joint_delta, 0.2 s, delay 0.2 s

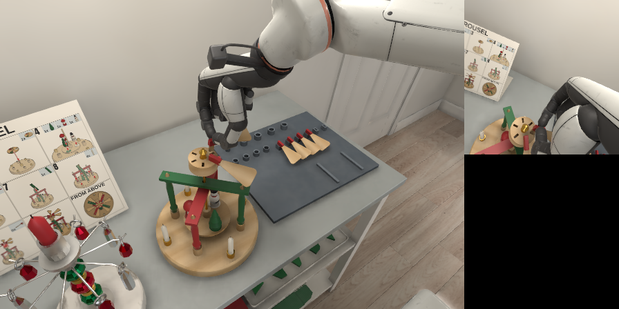R joints -20 -7 101 -21 59 13, 568 206 277, -3 21 -98, 100 -5 -4, 0, tips 24 54 155, 26 77 158, 10 64 89, -14 61 80, -31 59 73. Torso joints 395. Base. Camera 188 417 644, 61 -40 -68, -55 -84 1

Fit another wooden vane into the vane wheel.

R502455573528399552500t503510495i502490495m500499501r500500500l501500500 B500500500
